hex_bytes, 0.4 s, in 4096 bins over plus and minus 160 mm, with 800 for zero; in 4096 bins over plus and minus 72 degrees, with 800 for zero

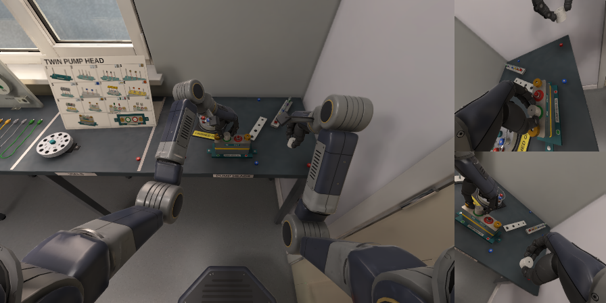R 206 443 389, 0 100 0, -1 0 100, 18, tips 15 30 124, 24 62 126, 6 63 125, -10 43 56, -22 41 51. L -2 525 493, 0 100 -1, -88 -1 -48, 22, tips 15 -27 125, 24 -65 125, 6 -65 125, -10 -40 60, -22 -40 54. Base. Head 0 52. Camera 636, 0 79 61, 100 0 0

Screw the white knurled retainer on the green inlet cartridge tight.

8017FC7FE800800800F8480080080080080080080080080080080080080080080080A7FA80B7FD7FE366C0280080080080080080080080080080080080080880080D800800800800800
